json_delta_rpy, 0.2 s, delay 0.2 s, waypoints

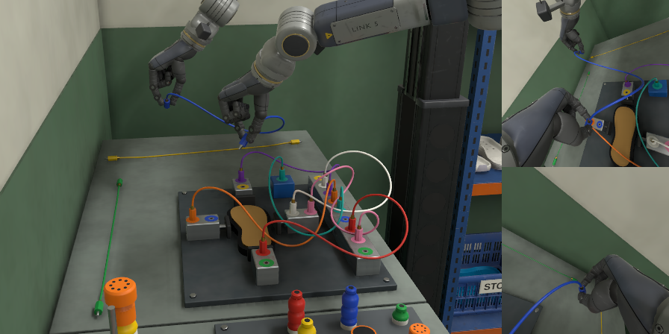R 516 15 231, 4 0 -100, 99 -12 4, 2, tips 13 35 124, 16 59 125, 6 45 63, -10 43 56, -22 42 50. L 370 276 231, 2 -4 -100, -67 74 -4, 1, tips 12 -36 123, 17 -58 125, 6 -45 63, -10 -43 56, -22 -42 51. Base. Camera 505 1318 593, -13 -92 -38, -99 14 0

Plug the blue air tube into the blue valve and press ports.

{"right": {"position": {"x": -21.6, "y": 62.6, "z": -2.6}, "rotation": {"roll": 12.0, "pitch": -0.7, "yaw": -0.5}, "grip": 0.00, "thumb": {"thumb_x": 1.2, "thumb_y": 9.0, "thumb_z": -2.0}, "index": {"index_x": 1.1, "index_y": -8.3, "index_z": -2.8}, "middle": {"middle_x": -0.1, "middle_y": 0.1, "middle_z": 0.9}, "ring": {"ring_x": -0.2, "ring_y": 0.3, "ring_z": 0.4}, "little": {"little_x": 0.3, "little_y": 0.0, "little_z": 0.0}}, "left": {"position": {"x": -53.6, "y": 7.8, "z": -1.6}, "rotation": {"roll": -8.0, "pitch": 9.4, "yaw": -13.2}, "grip": 0.00, "thumb": {"thumb_x": 4.5, "thumb_y": -17.1, "thumb_z": -6.1}, "index": {"index_x": 2.0, "index_y": 16.5, "index_z": -6.8}, "middle": {"middle_x": 0.0, "middle_y": 0.0, "middle_z": -0.1}, "ring": {"ring_x": -0.2, "ring_y": -0.2, "ring_z": 0.6}, "little": {"little_x": 0.4, "little_y": 0.0, "little_z": -0.1}}, "base": {"forward": 0.0, "left": 0.2, "turn_left": 0.0}}
